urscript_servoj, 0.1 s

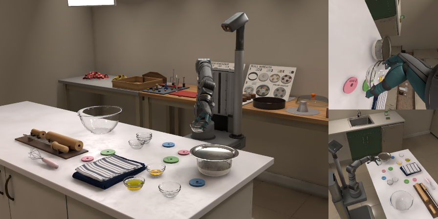R joints -43 -4 -6 110 -24 26 -20, 457 243 134, 51 -27 -81, 48 88 0, 77, tips 16 -10 103, 20 83 106, 3 77 106. Torso joints 467. Base. Camera 1813 1171 614, -74 -62 -24, -64 77 -2
servoj([-0.7591, -0.0631, -0.1105, 1.9274, -0.4148, 0.4573, -0.3447])
rq_move(11)
set_thumb([0.016, -0.010, 0.103])
set_index([0.020, 0.083, 0.106])
set_middle([0.003, 0.077, 0.106])
set_torso([0.467])
set_base([0.000, 0.000, 0.0000])

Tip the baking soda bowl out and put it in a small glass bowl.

servoj([-0.7121, -0.1373, -0.1411, 1.9552, -0.4895, 0.5470, -0.2281])
rq_move(57)
set_thumb([0.015, 0.006, 0.106])
set_index([0.020, 0.077, 0.107])
set_middle([0.003, 0.072, 0.106])
